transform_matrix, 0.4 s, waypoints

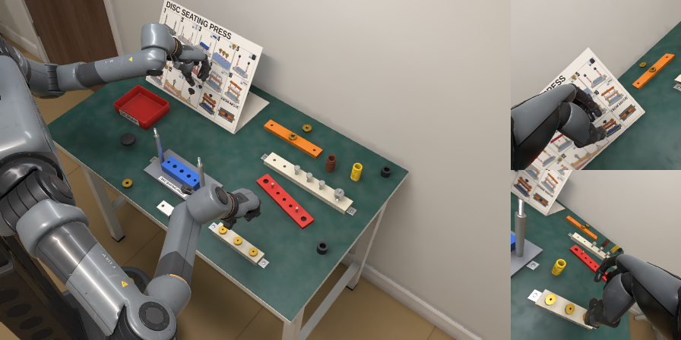R 478 -205 134, 0 0 -100, 96 28 0, 18, tips 18 22 108, 26 70 109, 6 44 75, -13 40 67. L 570 259 205, 1 -1 -100, -97 -26 -1, 20, tips 17 -28 124, 25 -65 124, 6 -65 124, -13 -40 67. Base. Camera 182 -833 1222, 29 54 -79, 88 -47 0
right matrix: -0.281 0.960 0.001 0.478 0.960 0.281 0.004 -0.205 0.004 0.002 -1.000 0.134; gripper: 0.018; thumb: 0.018 0.022 0.108; index: 0.026 0.070 0.109; middle: 0.006 0.044 0.075; ring: -0.013 0.040 0.067
left matrix: 0.257 -0.966 0.007 0.570 -0.966 -0.257 -0.006 0.259 0.007 -0.005 -1.000 0.205; gripper: 0.020; thumb: 0.017 -0.028 0.124; index: 0.025 -0.065 0.124; middle: 0.006 -0.065 0.124; ring: -0.013 -0.040 0.067
base: 0.000 0.000 0.000

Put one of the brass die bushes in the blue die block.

right matrix: -0.264 0.965 0.001 0.488 0.964 0.264 0.004 -0.254 0.004 0.002 -1.000 0.078
left matrix: 0.257 -0.966 0.009 0.570 -0.966 -0.257 -0.005 0.259 0.007 -0.007 -1.000 0.205; index: 0.026 -0.065 0.124; ring: -0.013 -0.041 0.066
